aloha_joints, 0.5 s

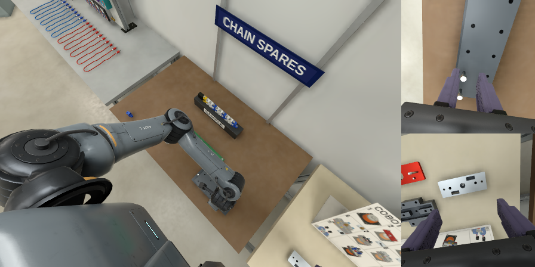R joints -59 123 1 107 -26 2 127, 340 -487 187, 0 0 -100, 0 100 0, 94. L joints 47 8 -100 90 -73 -43 80, 251 -20 72, 0 0 -100, 100 3 0, 30. Torso joints 674. Base. Head 47 69. Camera 198 41 921, 25 26 -93, 73 -68 0
[0.818, 0.144, -1.740, 1.574, -1.266, -0.743, 1.403, 0.32, -1.027, 2.154, 0.010, 1.863, -0.457, 0.027, 2.218, 1.00, 0.674, 0.000, 0.000, 0.000, 0.818, 1.199]

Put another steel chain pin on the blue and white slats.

[0.810, 0.106, -1.755, 1.544, -1.258, -0.746, 1.410, 0.32, -1.025, 2.153, 0.009, 1.864, -0.457, 0.028, 2.217, 1.00, 0.674, 0.000, 0.000, 0.000, 0.818, 1.199]
